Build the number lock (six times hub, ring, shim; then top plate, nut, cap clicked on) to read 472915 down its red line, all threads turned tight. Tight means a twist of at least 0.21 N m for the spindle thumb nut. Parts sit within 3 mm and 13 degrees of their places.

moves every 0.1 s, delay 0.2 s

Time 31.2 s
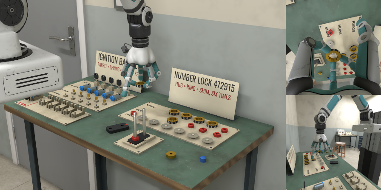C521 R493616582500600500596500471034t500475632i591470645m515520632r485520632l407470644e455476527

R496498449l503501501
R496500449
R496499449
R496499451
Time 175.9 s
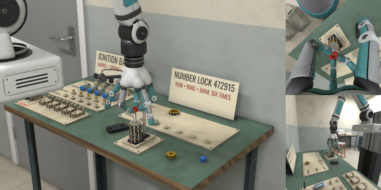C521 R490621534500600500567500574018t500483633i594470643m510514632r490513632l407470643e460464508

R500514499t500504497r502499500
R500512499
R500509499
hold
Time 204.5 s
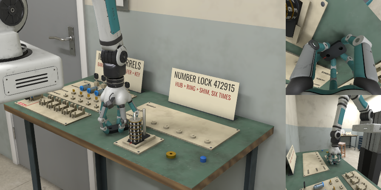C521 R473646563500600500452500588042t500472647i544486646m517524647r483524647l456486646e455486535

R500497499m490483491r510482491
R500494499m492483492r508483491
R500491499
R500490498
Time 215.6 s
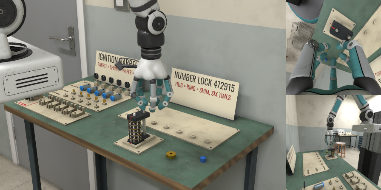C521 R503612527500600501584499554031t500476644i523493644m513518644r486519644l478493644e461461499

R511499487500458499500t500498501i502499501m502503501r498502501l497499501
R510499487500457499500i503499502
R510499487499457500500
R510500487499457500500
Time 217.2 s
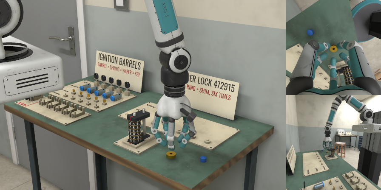C521 R518637510499600500413499550038t500473647i526492647m516522646r484522646l474492646e483481496

hold
hold
R499499499
hold
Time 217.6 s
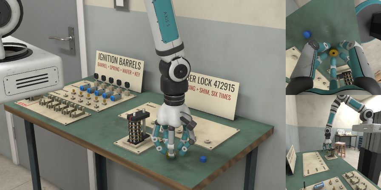C521 R518641510500600500413500549038t500473647i526492647m516522646r484522646l474492646e484483497

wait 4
R498499499
hold
R499499500
hold
hold
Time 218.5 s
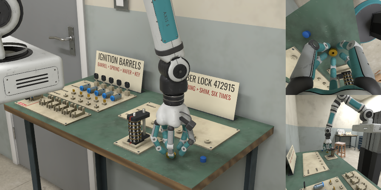C521 R518641510500600500413500549038t500473647i526492647m516522646r484522646l474492646e484482497

R497500504
R495502508
R495506508
R497511505
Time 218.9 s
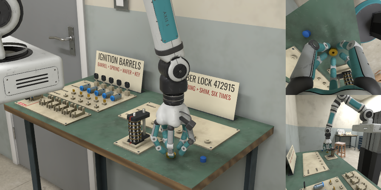C521 R517641511500600500413500549038t500473647i526492647m516522646r484522646l474492646e484482497

R498511502
R499508500
R500504499
hold
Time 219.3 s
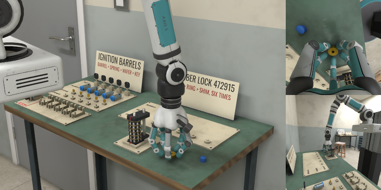C521 R516645514500600500413500549038t500473647i526492647m516522646r484522646l474492646e485486500

Rt500503500i497501500m499497500r502498500l503501500
Rt500505500i496501500m498496500r503497500l504501500
hold
Rt500505500i495501500m497496500r503496500l504501500
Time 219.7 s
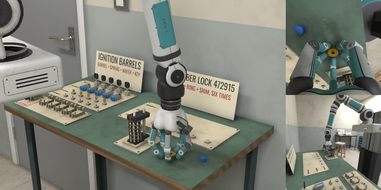C521 R516646514500600500413500549037t500474647i525492646m515521646r484521646l475492646e486487500

Rt500505500i496501500m497497500r502496500l504501500
Rt500505500i495501500m497497500r502496500l504501500
Rt500500499i498501500m499498500r499500500l504501500
Rt500499500i500500499m501500500l504502500
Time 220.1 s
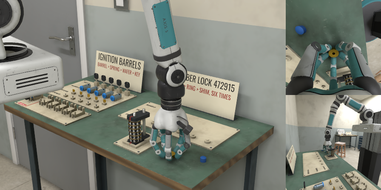C521 R516646514500600500413500549027t500479647i521493647m513518647r487518647l479493646e486486500

Rt500503499i497501499m499498499r502498499l502501499
Rt500507498i493503497m496494497r505494497l505502497
Rt500510496i487504494m492490494r508490494l510503494
Rt500510495i486504493m491488493r508489493l512503493
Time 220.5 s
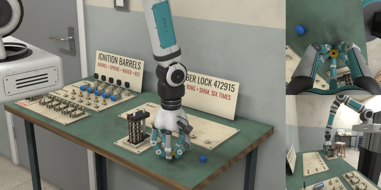C521 R516646514500600500413500549026t500480647i520494647m513517647r487518647l481494646e486487500

R499499499
R499496499t500509496i488504494m492490494l511503494
R499492499i488505494m492489494
R499490499
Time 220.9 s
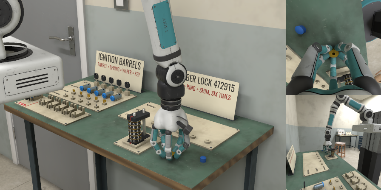C521 R516645514500600500413500549024t500481646i519493646m512516646r488517646l482494646e486487500

R499489499
R499487499
R499479500
R499469500
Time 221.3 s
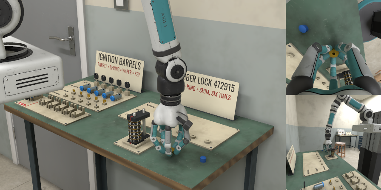C521 R516641514500600500413500549024t500481647i519494646m512516647r488517646l482495646e484484499

R497459501500497500500
R494454503500494501500
R490456506500491501500r508490494l510502495
R486462510500487500500
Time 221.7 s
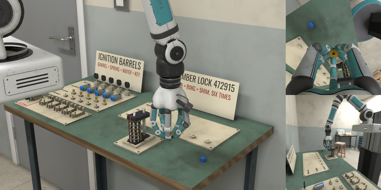C521 R515624514500600500411500545024t500481647i519494646m512516647r488517646l482495646e474470496

R484472512500484500500
R483483512500483500500
R482492512500483500500
R483496512501483500500
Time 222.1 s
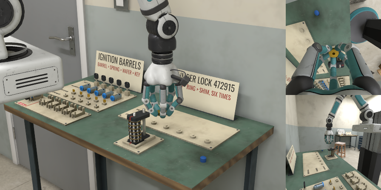C521 R509612519500600500404500527024t500481647i519494646m512516647r488517646l482494646e465462495

R482498512500483501500i488506493m492489493
R483498512500483501500
R483498512501483500500
R482498512501483500500
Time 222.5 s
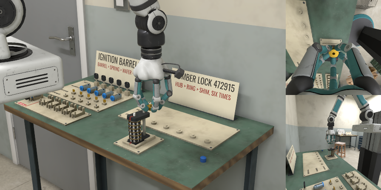C521 R501611525500600500400500498024t500481647i519494646m512516647r488517646l482494646e459459498

R482498512500483500500
R484498511500484500500
R486498509500486500500
R488498507500489500500
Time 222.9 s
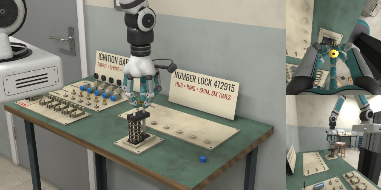C521 R494610531500600500403500476024t500481647i519494646m512516646r488517646l482494646e456458500

R492499505501492500500
R495499503501495501500
R497499501500497501500
hold
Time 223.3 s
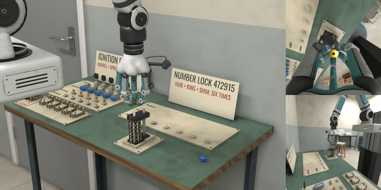C521 R489610534500600500408500461024t500481647i519494646m512516646r488517646l482494646e453457502

Rt500509495l510501496
hold
hold
hold
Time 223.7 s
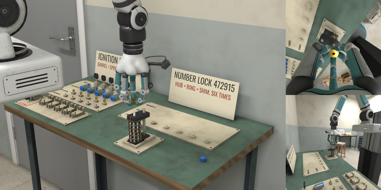C521 R489610534499600500409500459024t500481647i519494646m512516646r487516646l482494646e453457503

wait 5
R500499498
Rl510503495
hold
hold
R500506499500500499500
R500513499
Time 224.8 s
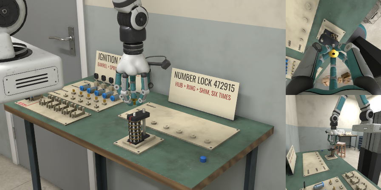C521 R489610534499600500409500460024t500481646i519494646m511516646r487516646l482494646e453457502

R500516499
R500516499
R499513498
R499508498501503500500
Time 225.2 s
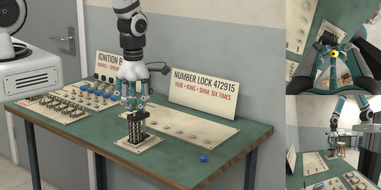C521 R489616534500600500409500460024t500481646i519494646m511516646r487516646l482494646e456460505

R499503498501522500500
R500500498500542500500
R500500498500551500500
R499500498500553500500
